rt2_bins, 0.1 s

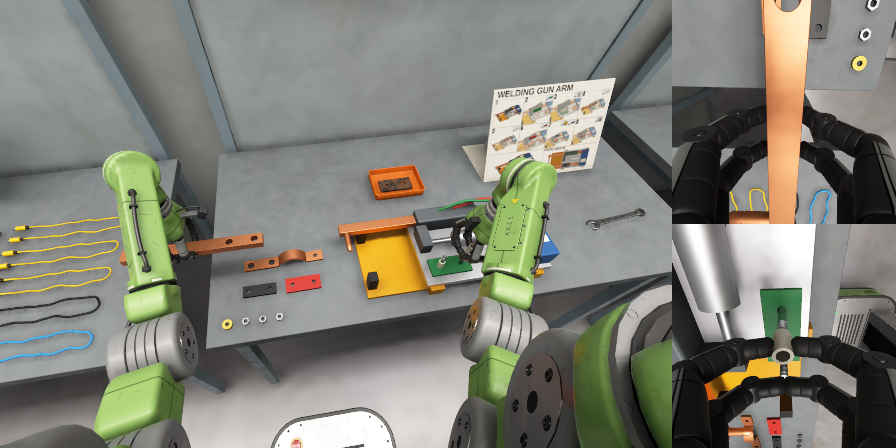R 465 -389 127, 0 17 -98, -100 -1 0, 10, tips 19 -14 130, 18 12 131, -18 6 128, -18 -6 128. L 554 285 163, 0 0 -100, -100 -1 0, 23, tips 19 20 146, 18 -20 146, -18 -19 146, -18 20 146. Base. Head -9 54. Camera 109 -10 820, 57 -9 -82, -15 -99 0

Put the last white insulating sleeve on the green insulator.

0 128 128 127 128 128 128 255 128 128 128 128 128 128 128 128 128 128 128 128 128 128 128 128 128 128 238 128 128 128 128 128 128 128 128 128 128 128 128 128 128 128 128 128
